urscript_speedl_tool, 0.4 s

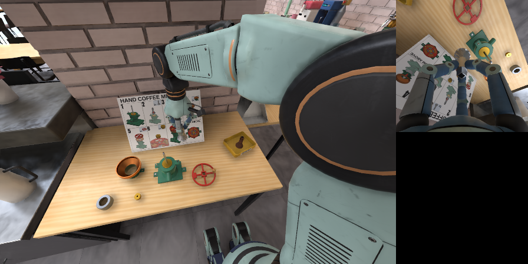R -67 379 363, 0 100 1, -87 1 -50, 15, tips 0 -15 146, 13 7 145, -13 8 146. Base. Camera 638, 0 74 67, 100 0 0

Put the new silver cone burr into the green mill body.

speedl(in_tool([0.043, 0.192, 0.006, -0.01, -0.01, 0.09]), a=5)
rq_move(255)
set_thumb([0.000, 0.000, 0.000])
set_index([0.000, 0.000, 0.000])
set_middle([0.000, 0.000, 0.000])
set_base([0.000, 0.000, 0.000])
